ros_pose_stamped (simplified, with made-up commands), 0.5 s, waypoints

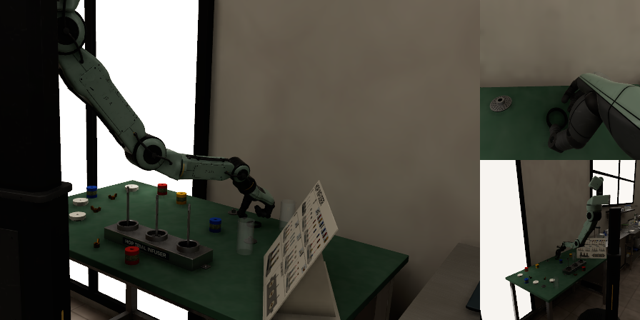R 671 -401 34, 27 22 -94, 62 -78 0, 36, tips 20 18 136, 20 94 137, 8 52 89, -13 48 79. Base. Camera -1078 -795 660, 94 25 -23, 27 -96 5
pose: {position: {x: 0.6710, y: -0.4015, z: 0.0343}, orientation: {x: -0.929, y: -0.325, z: -0.165, w: 0.060}}
gripper: {position: 0.0360}
thumb: {thumb_x: 0.0201, thumb_y: 0.0180, thumb_z: 0.1358}
index: {index_x: 0.0204, index_y: 0.0938, index_z: 0.1366}
middle: {middle_x: 0.0078, middle_y: 0.0523, middle_z: 0.0893}
ring: {ring_x: -0.0134, ring_y: 0.0484, ring_z: 0.0794}
base: {forward: 0.0000, left: 0.0000, turn_left: 0.000}

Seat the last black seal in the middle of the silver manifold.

pose: {position: {x: 0.6715, y: -0.4034, z: 0.0243}, orientation: {x: -0.928, y: -0.329, z: -0.163, w: 0.058}}
gripper: {position: 0.0354}
thumb: {thumb_x: 0.0200, thumb_y: 0.0180, thumb_z: 0.1358}
index: {index_x: 0.0203, index_y: 0.0939, index_z: 0.1363}
middle: {middle_x: 0.0079, middle_y: 0.0523, middle_z: 0.0894}
ring: {ring_x: -0.0134, ring_y: 0.0484, ring_z: 0.0788}
base: {forward: 0.0002, left: 0.0000, turn_left: 0.000}
